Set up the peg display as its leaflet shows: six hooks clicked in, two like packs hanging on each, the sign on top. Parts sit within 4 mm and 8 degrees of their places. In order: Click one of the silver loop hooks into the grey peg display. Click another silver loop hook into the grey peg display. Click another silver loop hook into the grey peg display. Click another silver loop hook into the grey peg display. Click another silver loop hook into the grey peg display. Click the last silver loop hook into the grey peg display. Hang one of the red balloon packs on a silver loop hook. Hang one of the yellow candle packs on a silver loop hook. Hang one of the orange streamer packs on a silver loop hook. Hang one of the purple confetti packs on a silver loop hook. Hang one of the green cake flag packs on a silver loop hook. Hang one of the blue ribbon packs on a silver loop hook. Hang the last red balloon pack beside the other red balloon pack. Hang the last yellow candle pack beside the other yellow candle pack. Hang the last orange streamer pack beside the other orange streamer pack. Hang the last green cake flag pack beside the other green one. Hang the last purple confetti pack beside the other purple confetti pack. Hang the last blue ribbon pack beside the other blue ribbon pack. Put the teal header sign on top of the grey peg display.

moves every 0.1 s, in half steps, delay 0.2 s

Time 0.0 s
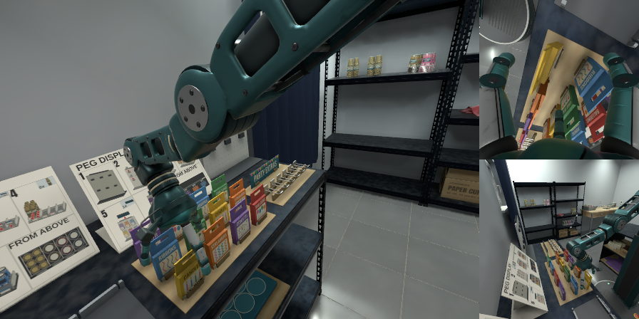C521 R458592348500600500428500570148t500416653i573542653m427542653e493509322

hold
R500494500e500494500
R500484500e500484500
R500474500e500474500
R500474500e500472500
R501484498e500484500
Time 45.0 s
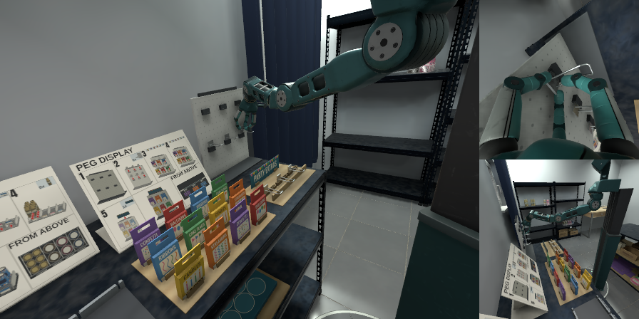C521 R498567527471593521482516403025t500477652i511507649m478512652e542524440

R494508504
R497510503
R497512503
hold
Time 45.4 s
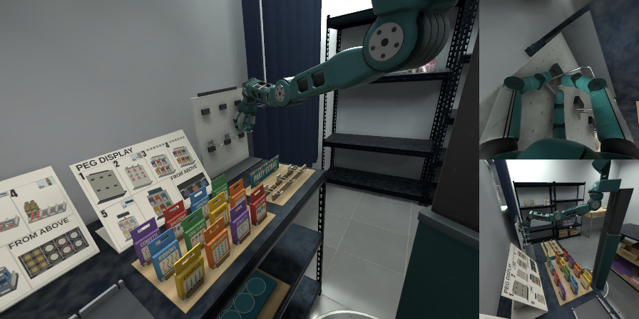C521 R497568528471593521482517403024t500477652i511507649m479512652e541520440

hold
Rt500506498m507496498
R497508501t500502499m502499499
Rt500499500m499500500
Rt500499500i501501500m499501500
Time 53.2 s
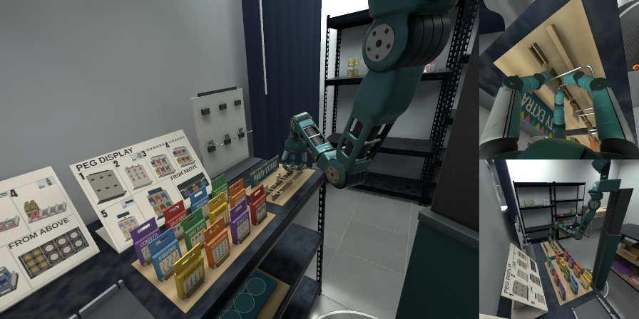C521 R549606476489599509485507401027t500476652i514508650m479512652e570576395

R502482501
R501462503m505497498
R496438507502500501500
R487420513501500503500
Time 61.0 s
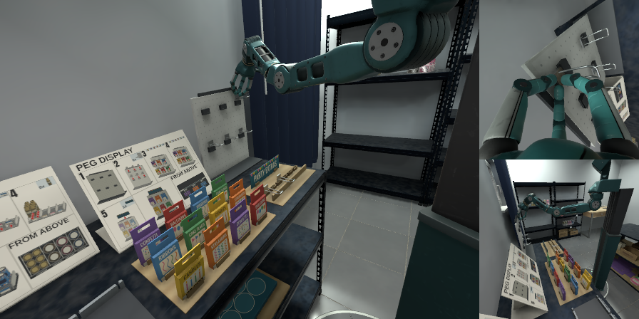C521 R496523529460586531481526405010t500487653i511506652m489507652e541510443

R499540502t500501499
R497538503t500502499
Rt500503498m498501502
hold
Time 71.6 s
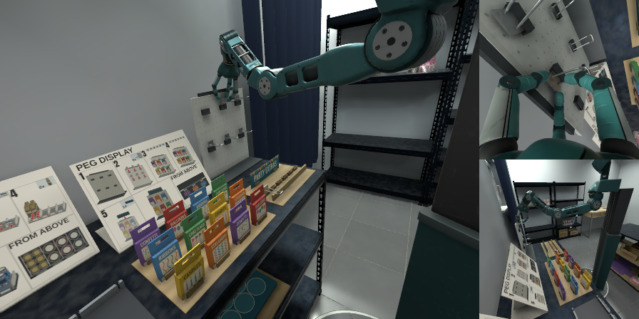C521 R481524506471593523481518403035t500473652i518510651m474515652e527512434

R497492503510498514500t500505500i496498500m510494500
R497492501511498512500t500504500m505497500
R500494500508498509500t500501500i499500500m501499500
R500496500504498506500t500505498i495497497m504497497
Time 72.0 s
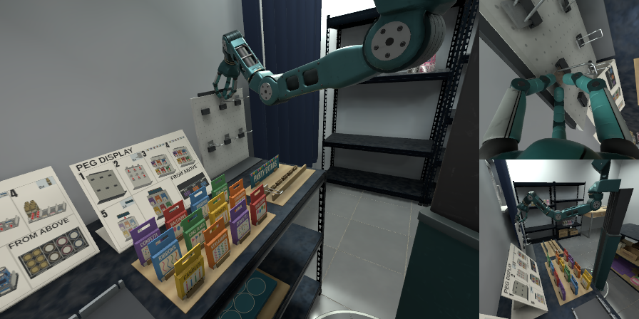C521 R479522507462588529481524405014t500485652i513507653m486508653e528518433

Rt500501500i499499500m502499500
Rt500502499i496498498m504498498
Rt500504498i494496497m507496497
R500502500t500499501i501501501m499500501
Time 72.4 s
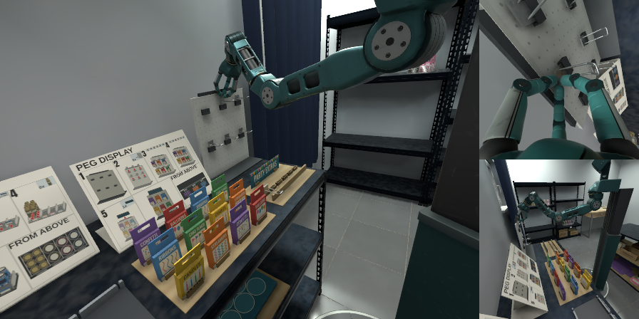C521 R479521507460586531481525405009t500488652i510506652m489507652e529520433

R497508503
R494514504
R495516503
R498514499
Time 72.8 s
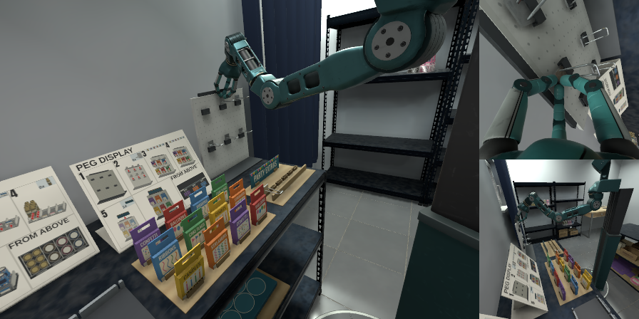C521 R479522507460586531481525405008t500487652i510506652m489506652e529520433

R500518500
R500524500499500497500
R499530502
R499536502
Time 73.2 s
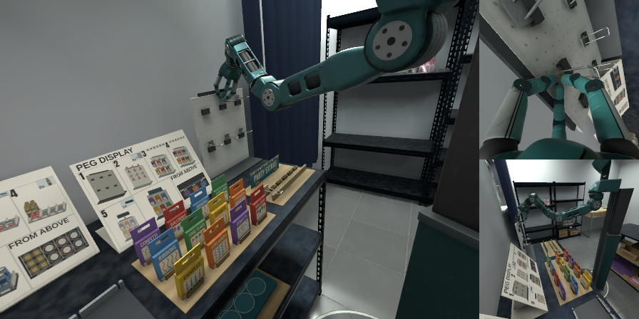C521 R479523507459586531481526405010t500486653i511506652m489506652e529521433

R499536502
hold
Rt500502499m498501502
Rt500503499
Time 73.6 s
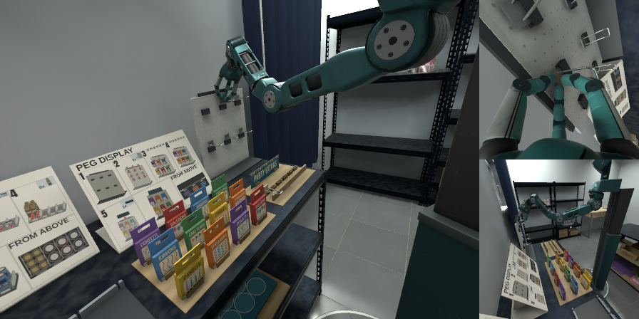C521 R479524507459585533481527406011t500485653i511506652m490506651e529523432

R497530503
R499520504t500504498m497502502
R501506503t500501498i503502500m494503503
R508492496t500494498i508505500m488507503
R520480485t500485499i512507500m482510502
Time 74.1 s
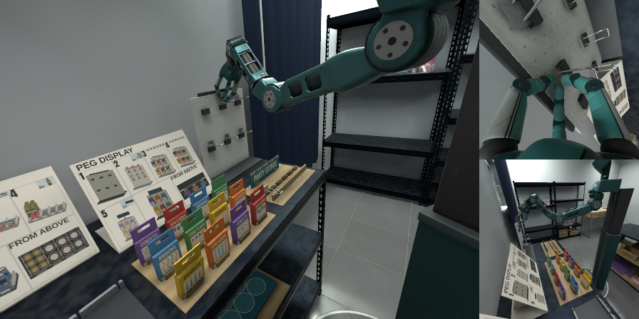C521 R480524507459586532481526405011t500486653i511506652m489506652e529523432

R543472466t500487501i511506500m485509500
R564478445m495503499
R571504433497500497500m501499499
R562534428494500494500
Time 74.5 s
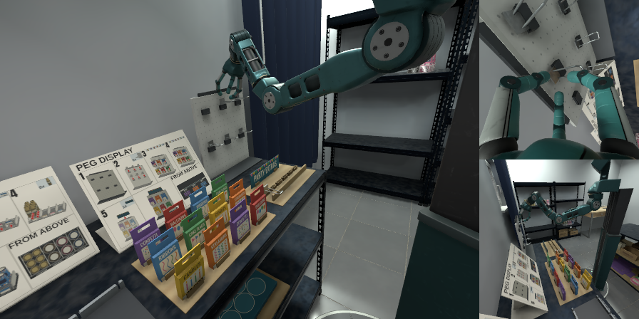C521 R486520502460586531481525405040t500473652i523513652m473516653e530523433

R549560428492500491500
R536572430493500489500
R529580432491500489500
R524584432491500489500
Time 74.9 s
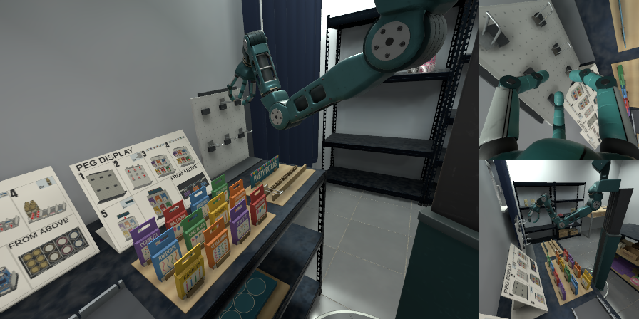C521 R498528487464589529482523404041t500472652i525514652m475514653e534536429

R524586434491500489500
R524586434490500491500
R523584436490500491500
R523584436491498489500
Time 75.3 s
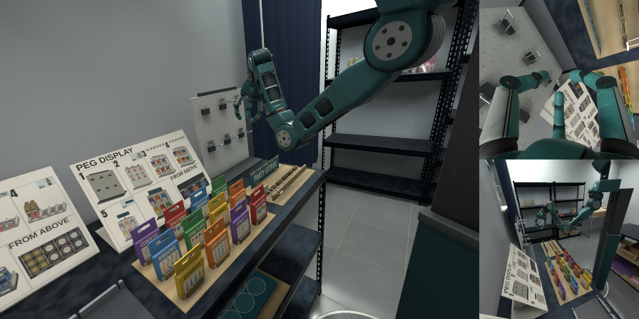C521 R503545473470593524483519403041t500472652i525514652m475514653e538551418

R523584436491498489500
R523584436490500491500
R524584434492500491500
R524584434493500489500
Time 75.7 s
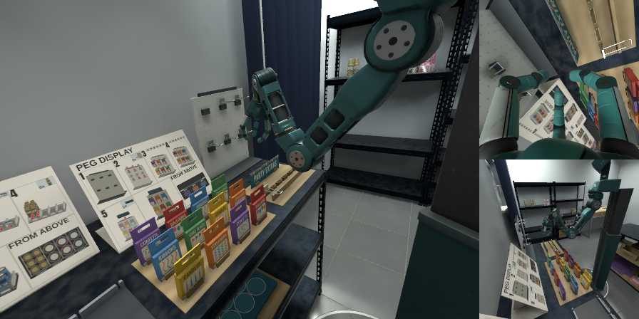C521 R509563459477596518485515402041t500472652i525514652m475514653e544564406

R525582437493500489500
R523582438490500491500
R521580442492500491500
R519574449494500492500
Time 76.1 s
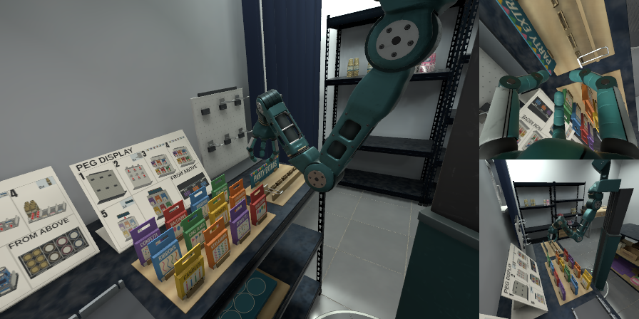C521 R514581445484598513486511402041t500472652i525514652m475514653e553573391

R513560466496500494500
R506546481
R503524492498500499500
R501508498
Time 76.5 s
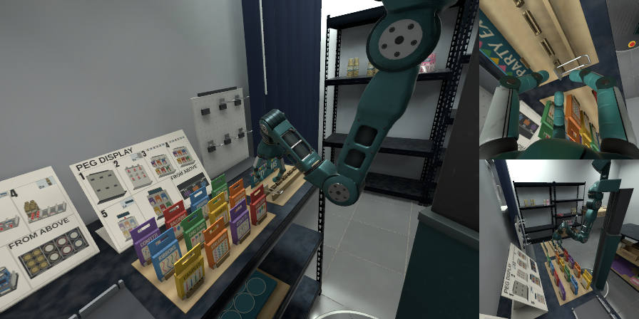C521 R517595436489599509486508401041t500472652i525514652m475514653e562578381

hold
hold
R500514500
R500528500
R500532500
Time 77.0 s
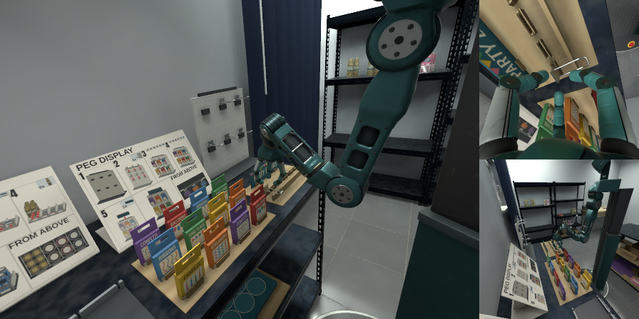C521 R517597435489599509486507401041t500472652i525514652m475514653e564579379

R500526500t500503500i498499500m503498500
R500524500t500508500i493496500m505497500
R500522500t500505500i492495500m505497500
R500514500t500499500i496498500m501499500
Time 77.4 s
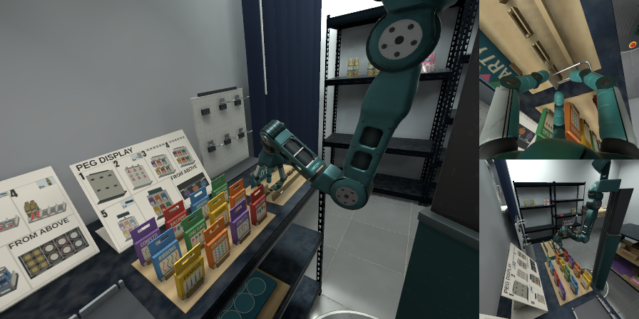C521 R517603435489599508486507401040t500472652i524514652m476514653e566580377

Rt500502499m503498499
Rt500506498i499499499m507496497
Rt500510497i496497498m510493496
Rt500508497i497498498m509494496
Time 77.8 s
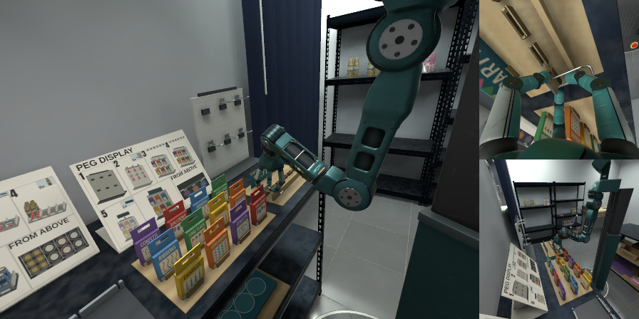C521 R517606435489599509486507401030t500475653i517510652m478513653e568580376

Rt500507498i496498498m508495497
R500498500m508494497
R500482500m508494496
R500462500502498501500
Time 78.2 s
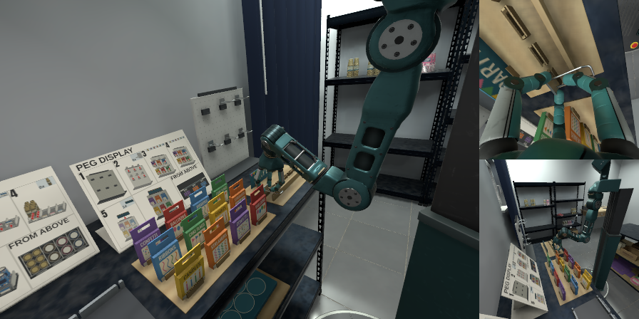C521 R517606435489599509486507401026t500476653i514508650m479512653e568580376

R499448504502488501500m509494496
R494438506502476501500t500508497
R481424519501480503500i499499499m509494496
R466412533503488505500m509494496
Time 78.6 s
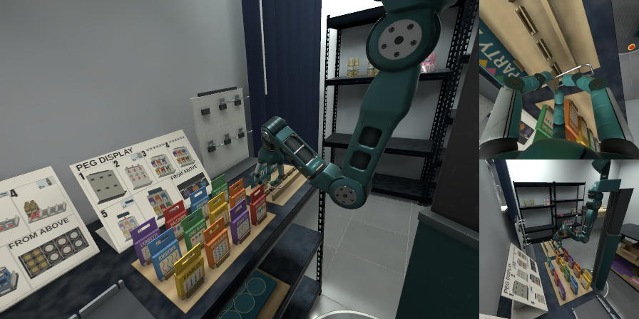C521 R517596436488599509495508400026t500476653i513507649m479512653e564579379

R457408541503496505500
R455408542503502505500
R454410544504506508500
R454410544504506508500
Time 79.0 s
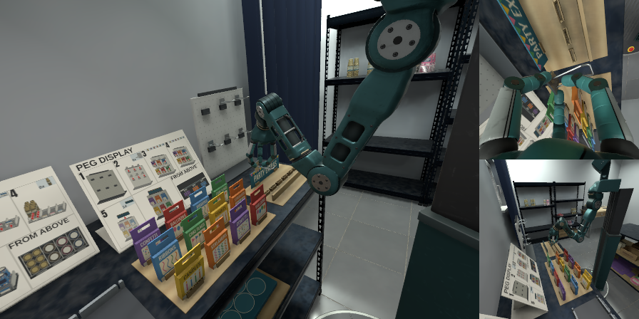C521 R510580442484598510499510400025t500476653i512507649m479512653e554575388

R454410544504506506500
R454410544504506506500
R453410541504506508500
R455410542506506508500m508494496
